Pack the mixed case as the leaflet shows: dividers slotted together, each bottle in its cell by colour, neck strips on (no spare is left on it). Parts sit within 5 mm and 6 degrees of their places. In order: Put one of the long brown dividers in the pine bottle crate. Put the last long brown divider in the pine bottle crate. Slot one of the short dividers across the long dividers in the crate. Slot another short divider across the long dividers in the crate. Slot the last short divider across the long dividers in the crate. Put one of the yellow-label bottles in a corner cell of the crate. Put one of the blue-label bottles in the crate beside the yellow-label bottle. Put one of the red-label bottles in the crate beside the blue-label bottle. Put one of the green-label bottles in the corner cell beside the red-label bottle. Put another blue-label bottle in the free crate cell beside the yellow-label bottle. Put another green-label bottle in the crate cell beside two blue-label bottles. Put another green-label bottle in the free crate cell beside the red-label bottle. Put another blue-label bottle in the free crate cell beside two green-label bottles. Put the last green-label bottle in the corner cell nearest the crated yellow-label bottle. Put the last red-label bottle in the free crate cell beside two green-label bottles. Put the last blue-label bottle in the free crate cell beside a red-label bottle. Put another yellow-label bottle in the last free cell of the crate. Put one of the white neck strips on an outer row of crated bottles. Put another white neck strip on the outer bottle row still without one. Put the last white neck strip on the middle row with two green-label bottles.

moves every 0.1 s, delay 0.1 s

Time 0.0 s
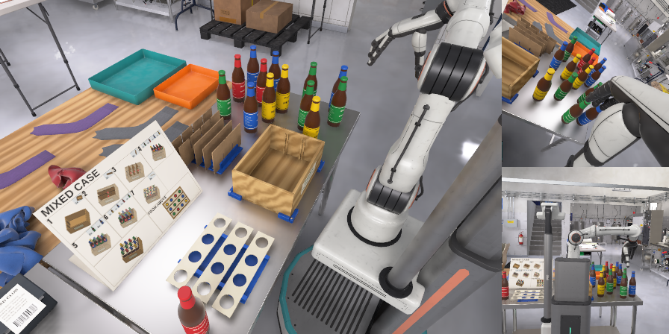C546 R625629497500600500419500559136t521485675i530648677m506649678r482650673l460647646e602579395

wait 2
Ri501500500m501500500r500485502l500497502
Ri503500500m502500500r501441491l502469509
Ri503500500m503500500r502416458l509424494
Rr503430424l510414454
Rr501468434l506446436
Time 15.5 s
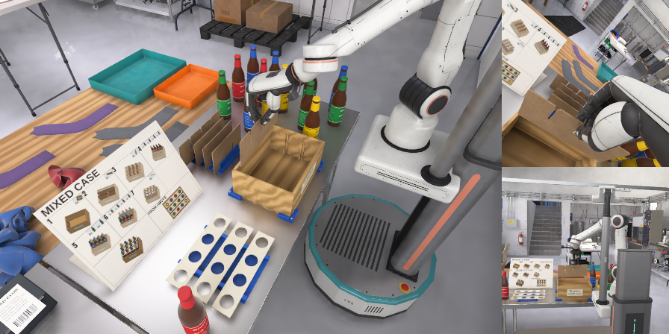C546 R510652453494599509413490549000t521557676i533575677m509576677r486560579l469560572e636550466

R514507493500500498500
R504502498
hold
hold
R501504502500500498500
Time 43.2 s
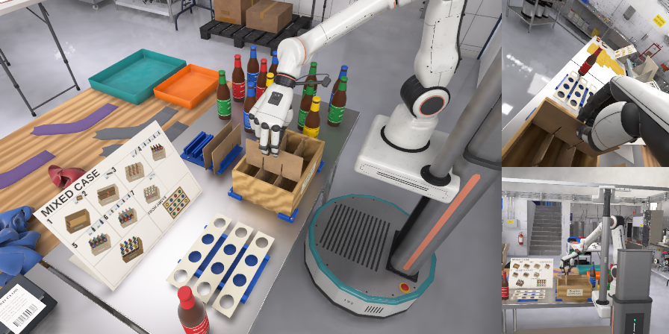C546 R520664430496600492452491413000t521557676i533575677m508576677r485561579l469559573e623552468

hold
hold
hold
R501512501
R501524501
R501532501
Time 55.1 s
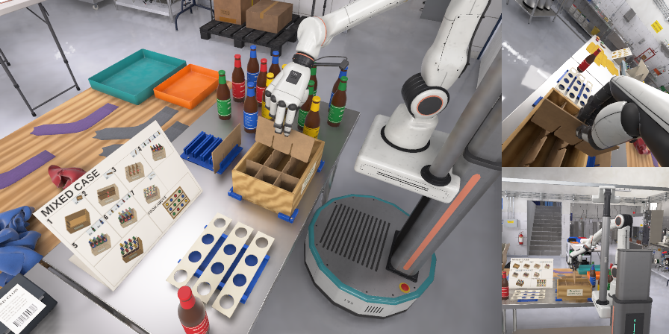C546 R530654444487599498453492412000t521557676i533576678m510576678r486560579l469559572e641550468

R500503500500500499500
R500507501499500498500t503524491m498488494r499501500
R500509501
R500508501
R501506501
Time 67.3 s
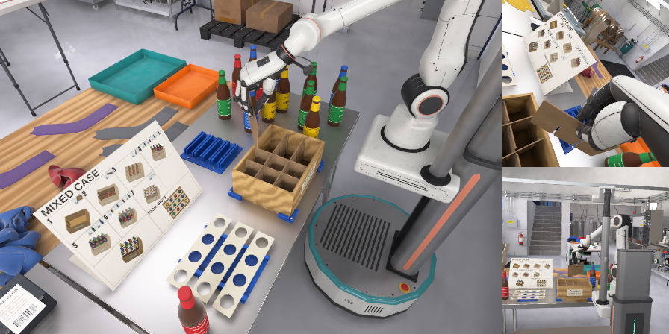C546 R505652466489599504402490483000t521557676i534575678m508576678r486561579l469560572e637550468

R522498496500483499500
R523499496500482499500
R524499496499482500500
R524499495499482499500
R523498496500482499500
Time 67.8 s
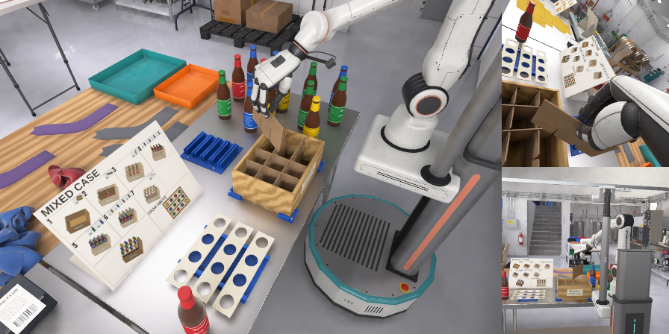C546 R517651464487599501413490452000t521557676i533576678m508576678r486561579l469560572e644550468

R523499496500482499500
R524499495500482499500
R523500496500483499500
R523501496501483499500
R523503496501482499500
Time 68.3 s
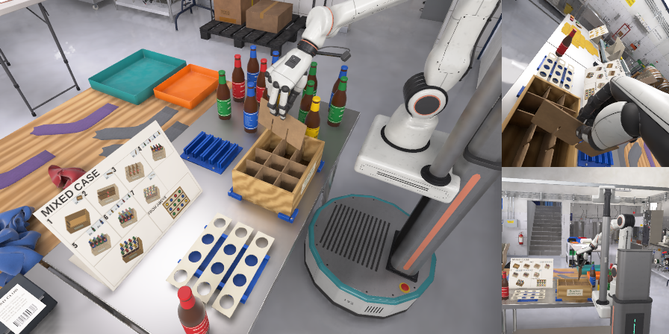C546 R530651461487599499433490426000t521557676i533576678m508576678r486561579l469560572e648550466

R520507496500484498500
R516509497500488498500
R510506499500493498500
hold
hold
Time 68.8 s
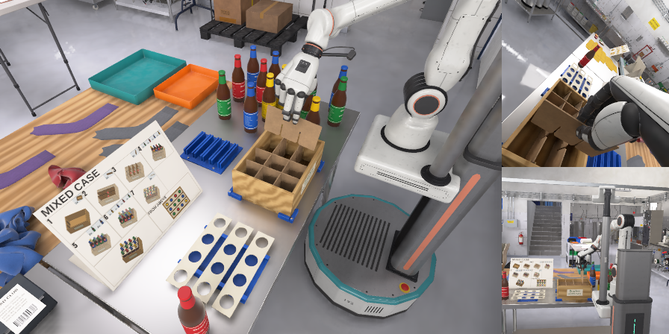C546 R538654459487599498451492413000t521557676i533576678m508576678r486561579l469560572e647550466

R500500500
hold
hold
R500500500
R500501500
hold
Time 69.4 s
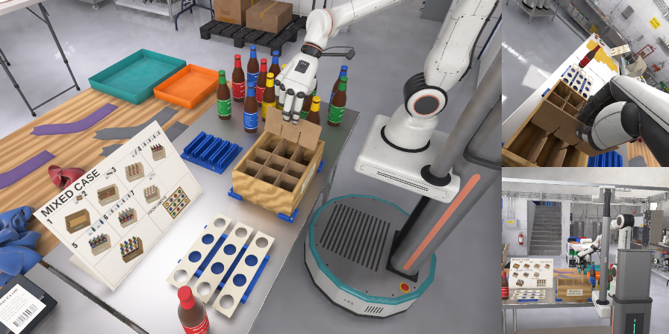C546 R538654459489599498451492413000t521557676i533576678m508576678r486561579l469560572e646550467

hold
hold
R501503501499499500500
R501507502
R500509501
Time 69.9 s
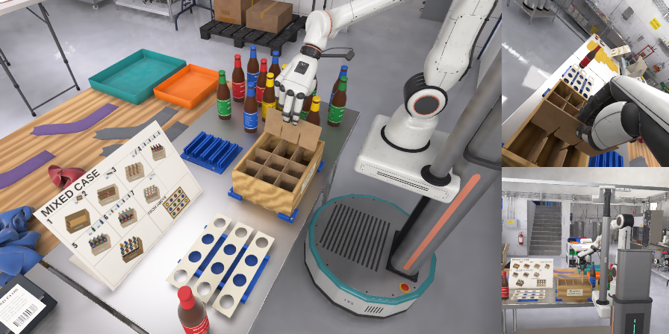C546 R538655459489599497452492413000t521557676i533576678m508576678r486561579l469560572e646550467

R501508500
R501506500500499500500
R501503501499499499500
R500503501498500498500
R499503502498500497500
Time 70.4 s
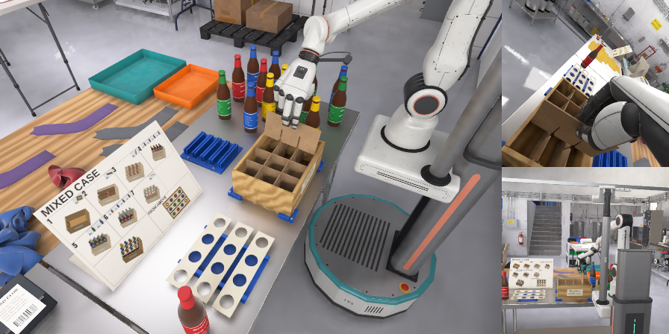C546 R538659459490599496452491413000t521557676i533576678m508576678r486561579l469560572e643550468

R497504502499500497500
R497505502499500497500
R498506502499500498500
R499506502499500499500
R500508501
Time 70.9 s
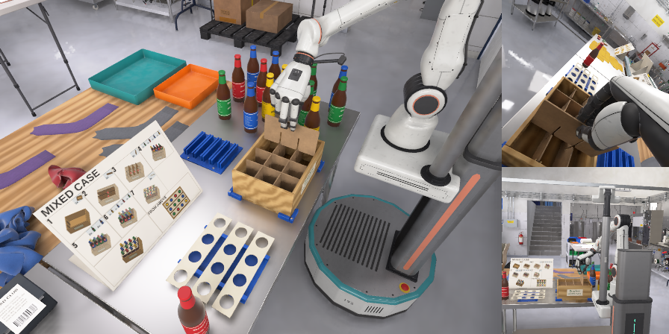C546 R536662460495600493452492413000t521557676i533576678m508576677r486561579l469560572e636550470

R500509501
R501507501
hold
hold
hold
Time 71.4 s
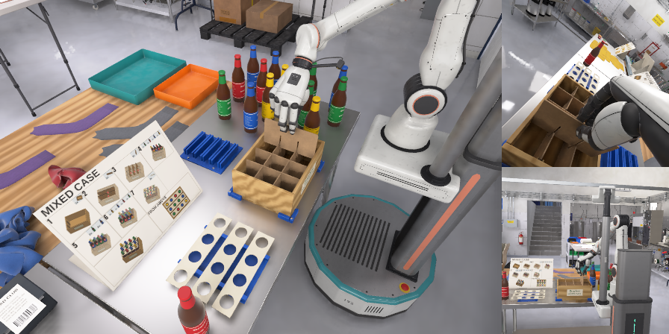C546 R536665460495600493452492413000t521557676i533576678m508576677r486561579l469560572e634550471

hold
R500511500
R500524500
R501531500
R501531501
R501529501
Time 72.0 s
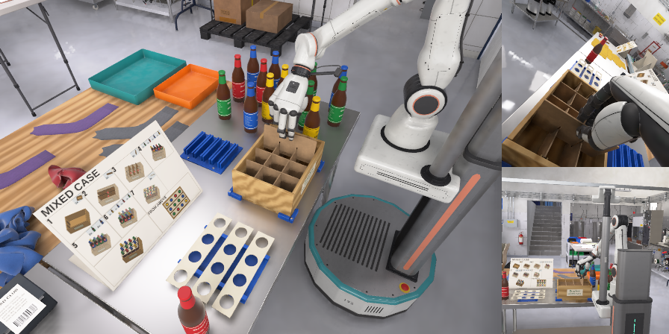C546 R536674460496600493452492413000t521557676i533576678m508576677r486561579l469560572e628551472

R502526500
R502520500
R501513500
R501506500
hold
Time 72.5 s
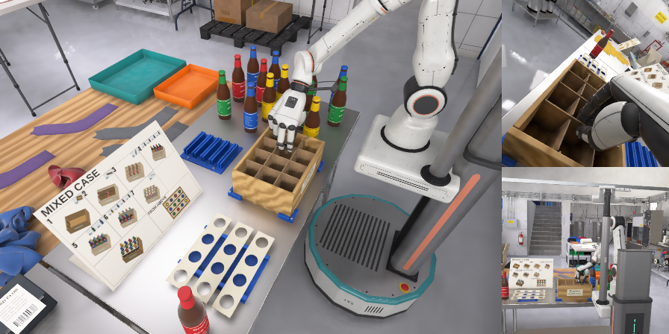C546 R536686460496600493452492413000t521557676i533576678m508576678r486561579l469560572e619553475

R501500501
hold
Rt502517494i498490496m500491496
Rt500506498i500497499m500497499
Rt500499500i500501500m500501500
Rt500499500i500501500
Rt500499500i499502500m500502500
Rt500498500i500502500m500502500
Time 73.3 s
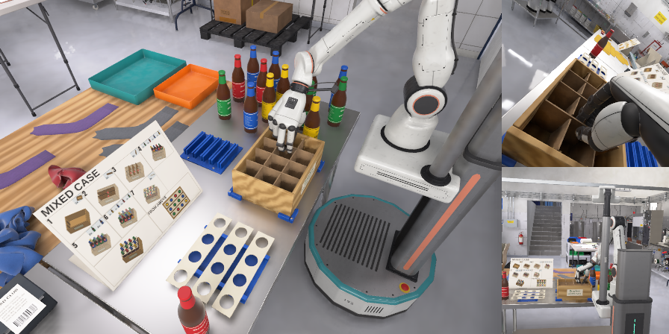C546 R536687460495600493452491413001t521555676i533577678m508578678r486561579l469560572e619553475

Rt500495500i500506500m500505500r500499502l500499502
Rt500495500m500505500r500500505l500500504
Rr500499506l500498505
Ri501501500r500495507l501497508
R501497500t500497500i501502500m501503500r500496506
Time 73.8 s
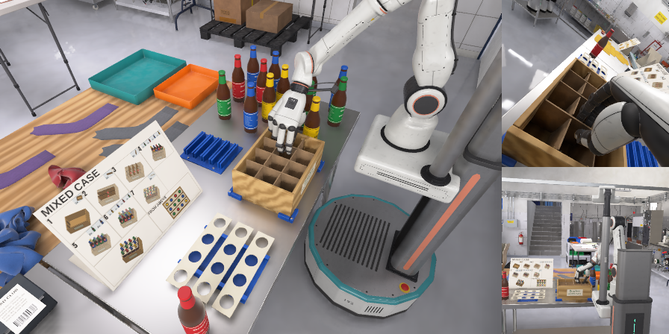C546 R536687460495600493452492413012t521550676i533583678m508583678r486560585l468558577e619553475

R501485500t500492500i501508500m501508500r500498506l501500504
R501472501500501500500t500487500i500513500m500513500r500501505l501500502
R504459504500502500500t501488500i500512500m500511500r500500503l501500502
R507452509500504499500r500500502
R514452517500508498500l500499501
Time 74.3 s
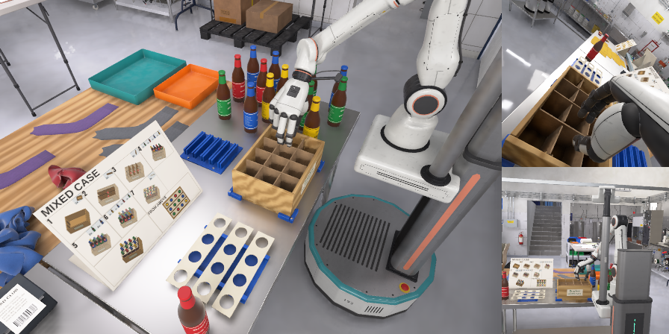C546 R537674461495600493450491414039t521537676i534596678m509597678r486557593l470556584e628551472

R520458524501511498500
R525464531502514498500
R527469534502516497500
R529473535502517496500
R530475537502518496500
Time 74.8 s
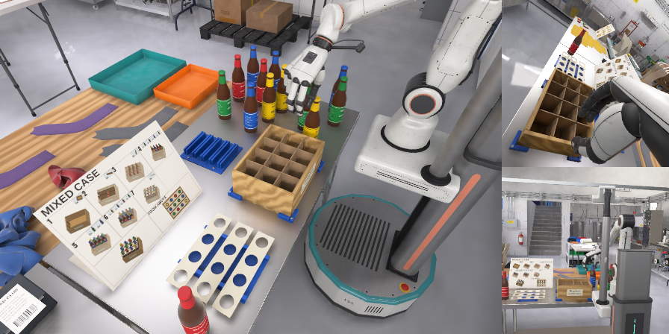C546 R547655474495600496432493427041t522535676i534598678m509597678r486557594l469555584e652550463

R529480537502517496500
R526486534502516496500
R520498526502512496500
R513509517502507497500
R506509508502503497500
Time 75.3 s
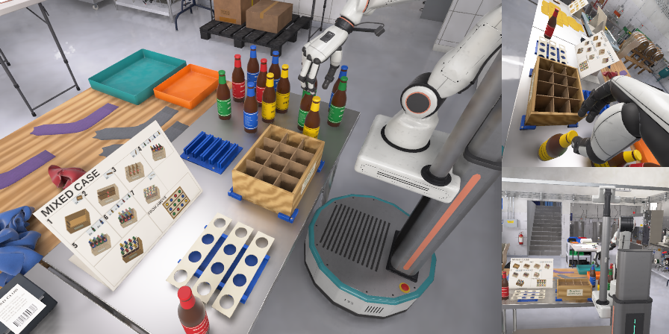C546 R562646493498600499412498452041t522535676i534598678m509597678r486557594l469555584e663554450

R502503502501501498500
hold
hold
R500510501
R500520501501500500500t500502500i500497500m500497500
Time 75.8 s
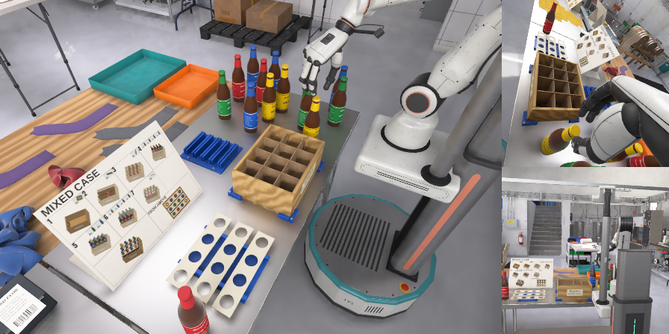C546 R563648494500600500412500453041t522535676i534598678m509597678r486557594l469555584e663554449

R500525501t500503500i500498500m500499500l501500500
R500525501t501512498i499494499m500495499r500501497l501501498
R501523500t500503500i500498500m500498500r499500500l501500500
R501518500t500506499i499496499m500496499r500500499l500500499
R501511501t499496501i500501500m500500501r500500502l500499502
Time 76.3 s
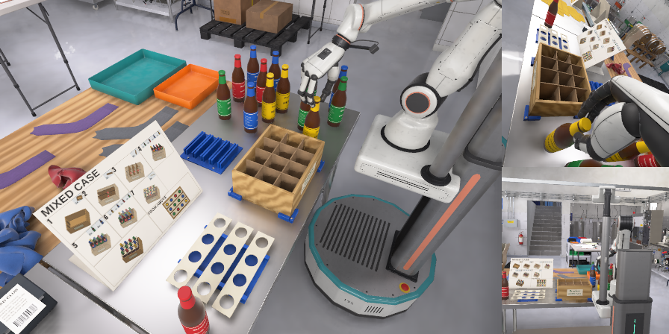C546 R563662494501600500412501453030t522542676i533593678m509593677r486557593l470556583e659552453

Rt500502500i500498500m500498500r500501500l501500500
Rt499496501i501501501m500501501r500500501l500500501
Rt500500501i500499501m500498500
Rt499503501i500501500m500495500
hold
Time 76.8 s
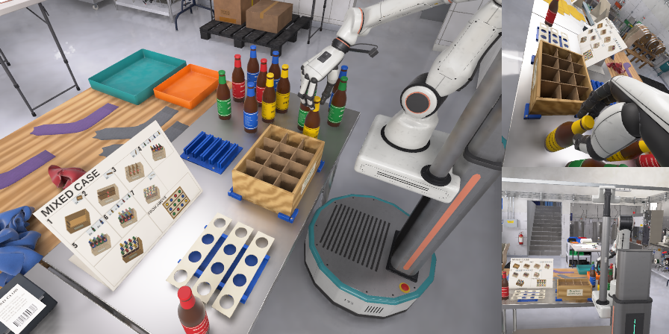C546 R563663494500600500412500453031t522541677i534593678m509592678r486557594l469555584e658552454

Rt500506500m500500499
Rt500501500m500499500
Rt501510497i499495499m500494498r500500498l501500499
Rt502519494i499489498m499487496r500500496l501501496
Rt503528489i498486496m499484493r500500496
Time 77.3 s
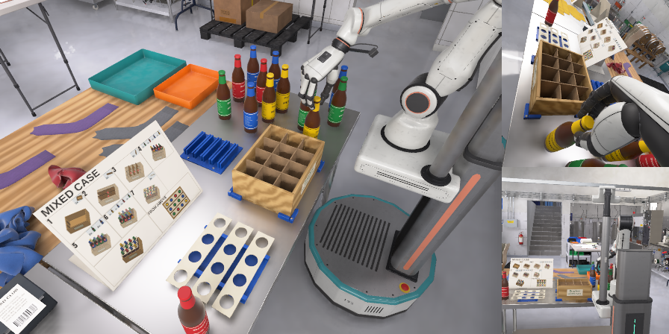C546 R563663494500600501412500453023t522546677i533592678m509589678r486557593l470555584e658552454

Rt502525491i499489497m499486494r500500496l501501496
Rt501522493i499490497m499487495r500500496l501501497
R500498500r500500496l501501497
R500495500r500501496l500501497
R500490500r500501496l500501497
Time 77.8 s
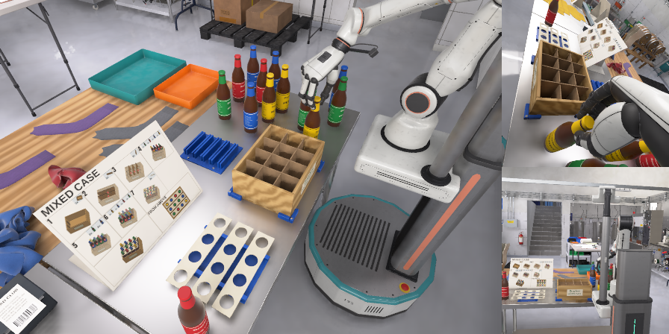C546 R563663494500600500412500453021t522547676i534590677m508588678r486557586l470557578e658552454

R500476500t502525491i498489497m500486494r500501496l500501497
R500465500t502528490i498488496m500484493r499501496l500501497
R500460500t502531488i498486495m500483492l500501497
R500466500r499502498
R500479501
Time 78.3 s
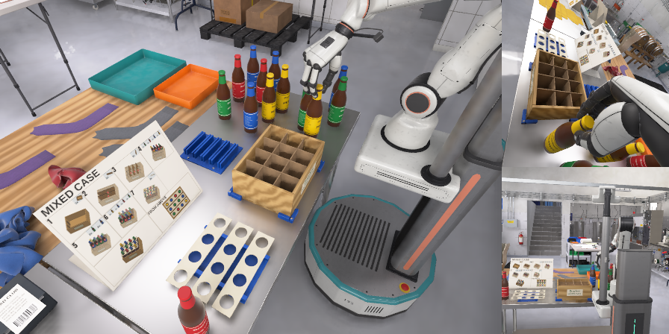C546 R563651494500600501412500453020t522547676i534589677m509588678r486558581l469559573e663554449

Ri497487496r500502499
hold
hold
R499485498
R496472496
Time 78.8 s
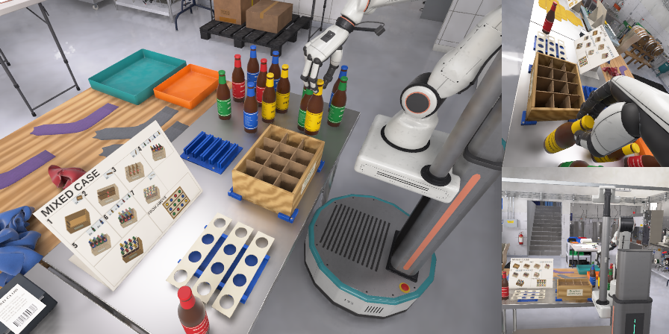C546 R563646494501600500412501453020t522548676i534590677m509588678r486560580l469559572e664554449

R490464490
R483462483500501500500
R476467475500503500500
R471474470499503500500
R468482467499503501500
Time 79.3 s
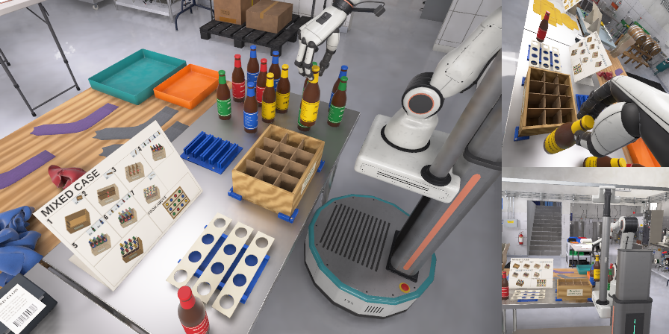C546 R554628485501600501410502456020t522548676i534590677m509588678r486560580l469559572e669555451

R466488465499503501500
R466493465499503502500
R465496464499503502500
R465498464499504502500
R466500465499504502500
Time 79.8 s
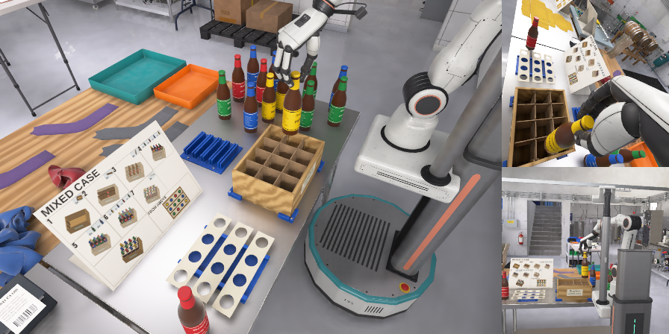C546 R535624465502600501408502461020t522548676i534590677m509588678r486560580l469559572e664552463

R465501464499503503500
R465501464499503503500
R466501465499503502500
R466501465499503502500
R467503466499504502500
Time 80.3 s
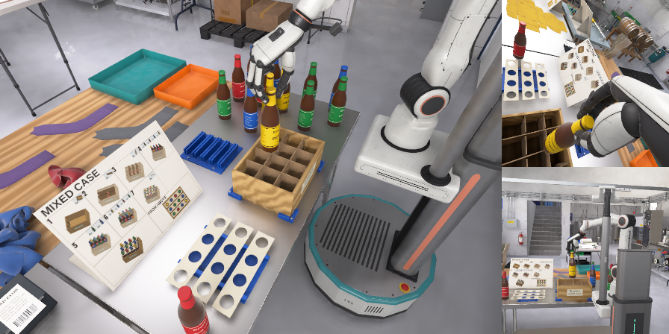C546 R517625447502600501406502467020t522548676i534590677m509588678r486560580l469559572e648550468

R468504468499503502500
R475507474499502502500
R483510483500502502500
R493506493
R499500499499500502500
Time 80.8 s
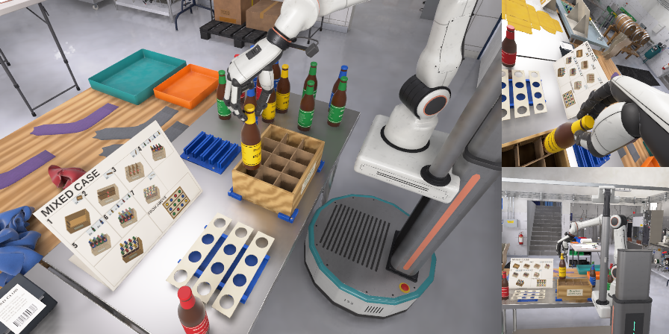C546 R501629431501600501404501472020t522548676i534590677m509588678r486560580l469559572e631550466

hold
Rt501530489m499482492r499501499
hold
hold
R501498502
hold
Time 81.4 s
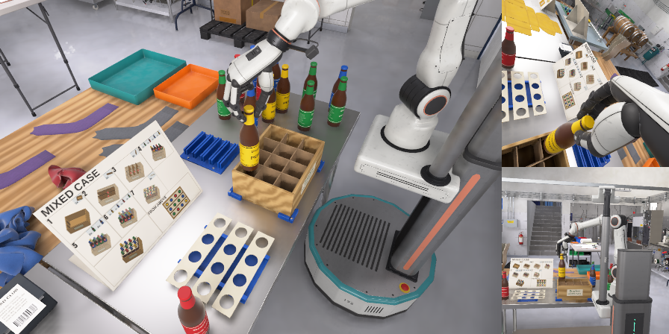C546 R501629431500600500404500472020t522548676i533590677m509588678r485561579l469559572e631550466

R501497502
hold
hold
hold
R502503501500501501500
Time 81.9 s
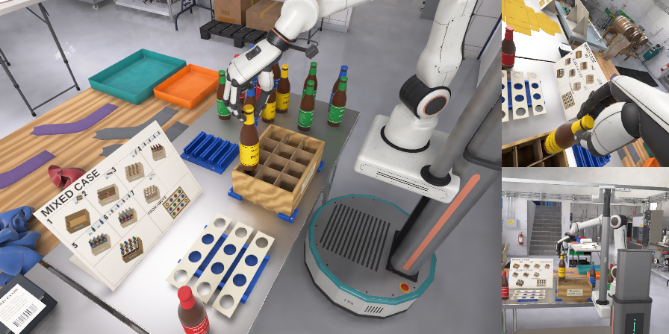C546 R501629431500600500404500472020t522548676i533590677m509588678r485561579l469559572e631550466

R503509502
R503513501499500501500
R501515501
R501521501
R502527501
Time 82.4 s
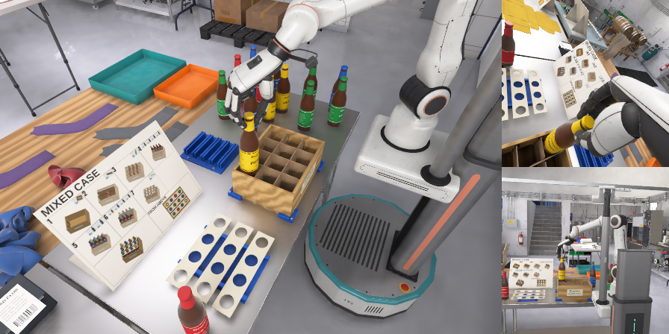C546 R501637431498600499404498472020t521548676i533590677m509588678r485561579l469559572e631550466

R501534501
R501536501
R502532501
R502525501
R501517501
